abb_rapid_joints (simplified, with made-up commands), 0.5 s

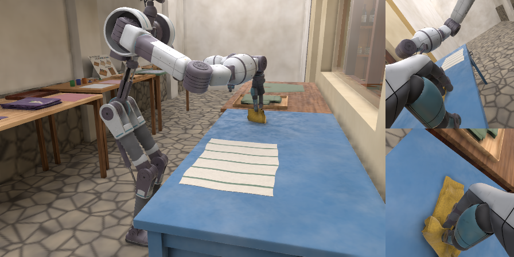R joints 84 23 -73 92 64 -80 -20, 697 30 888, 5 -39 -92, 15 91 -38, 0, tips 22 44 154, 30 66 155, 6 62 154. L joints 19 54 3 115 111 -74 -63, 509 292 963, 7 -41 -91, -14 90 -42, 52, tips 21 -22 153, 30 -94 155, 6 -95 154. Torso joints 497. Base. Camera 801 -1694 1272, -26 93 -28, 97 26 -2
T_ROB_R: MoveAbsJ [83.8,23.4,-73.1,91.7,64.5,-80.1,-20.4], v10, fine, tool0;
T_ROB_R: g_MoveTo 0.0;
T_ROB_R: Set_thumb [22.4,43.9,153.8];
T_ROB_R: Set_index [29.6,65.8,155.0];
T_ROB_R: Set_middle [6.2,61.5,154.3];
T_ROB_L: MoveAbsJ [19.0,54.2,2.7,114.6,111.1,-74.0,-63.3], v10, fine, tool0;
T_ROB_L: g_MoveTo 52.1;
T_ROB_L: Set_thumb [21.3,-22.1,153.2];
T_ROB_L: Set_index [29.8,-94.2,154.7];
T_ROB_L: Set_middle [5.9,-94.8,154.3];
Set_torso [497.1];
Set_base [0.0,0.0,0.0];

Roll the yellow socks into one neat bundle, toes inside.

T_ROB_R: MoveAbsJ [89.4,12.2,-83.5,77.3,67.7,-89.5,-31.7], v150, fine, tool0;
T_ROB_R: Set_thumb [22.2,44.4,151.9];
T_ROB_R: Set_index [29.6,72.6,154.6];
T_ROB_R: Set_middle [5.3,72.6,154.7];
T_ROB_L: MoveAbsJ [18.9,54.2,2.9,114.9,111.0,-73.8,-63.1], v10, fine, tool0;
T_ROB_L: g_MoveTo 52.4;
T_ROB_L: Set_thumb [21.2,-22.1,153.0];
T_ROB_L: Set_index [29.9,-94.6,155.0];
T_ROB_L: Set_middle [5.8,-95.4,154.9];
Set_base [0.1,0.0,0.0];
